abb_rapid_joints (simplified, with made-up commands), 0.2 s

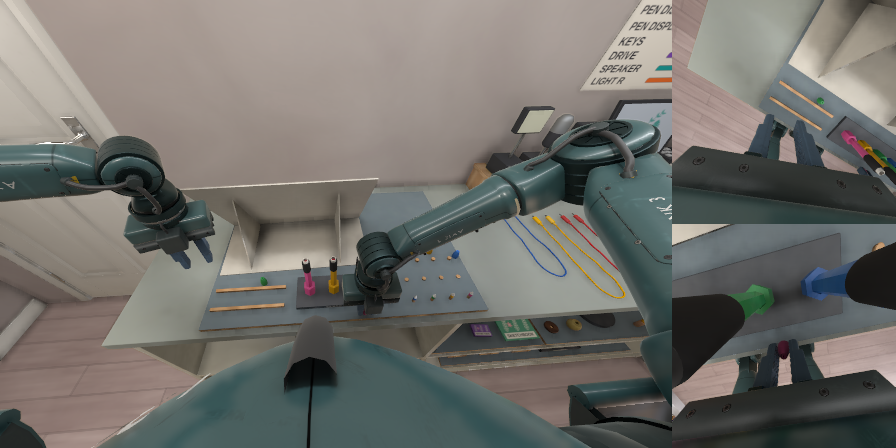R joints 93 26 -124 120 -105 61 -83, 327 -92 48, 0 0 -100, -1 -100 0, 15. L joints 116 56 -121 121 -85 77 -100, 391 247 193, 3 5 -100, 33 -94 -4, 29. Torso joints 407. Base. Head -4 46. Camera 110 -6 556, 70 -5 -71, -8 -100 0
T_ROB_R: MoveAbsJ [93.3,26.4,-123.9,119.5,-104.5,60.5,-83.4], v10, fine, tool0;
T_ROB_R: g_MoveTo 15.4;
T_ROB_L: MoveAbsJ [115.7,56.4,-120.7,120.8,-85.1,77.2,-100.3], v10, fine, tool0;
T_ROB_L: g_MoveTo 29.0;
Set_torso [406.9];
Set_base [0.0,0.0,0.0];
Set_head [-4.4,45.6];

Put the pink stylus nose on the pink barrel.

T_ROB_R: MoveAbsJ [97.9,27.0,-120.4,121.8,-98.5,63.6,-86.1], v200, fine, tool0;
T_ROB_R: g_MoveTo 0.0;
T_ROB_L: MoveAbsJ [115.7,56.4,-120.7,120.9,-85.1,77.2,-100.3], v10, fine, tool0;
Set_head [-4.3,45.6];
